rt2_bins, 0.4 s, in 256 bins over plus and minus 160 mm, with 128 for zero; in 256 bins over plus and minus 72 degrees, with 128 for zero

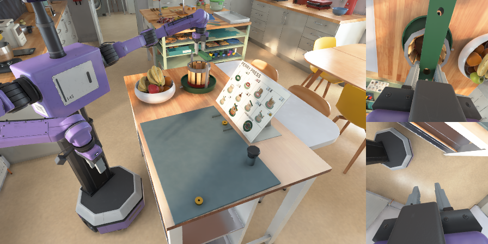R 441 -212 1033, 0 8 -100, 100 0 0, 38. L 371 745 1159, -1 0 -100, -54 -84 1, 36. Base. Camera 999 -469 1674, -41 65 -64, 85 53 -1

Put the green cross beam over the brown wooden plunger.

0 128 128 128 128 128 128 152 129 128 122 128 128 128 254 128 128 128
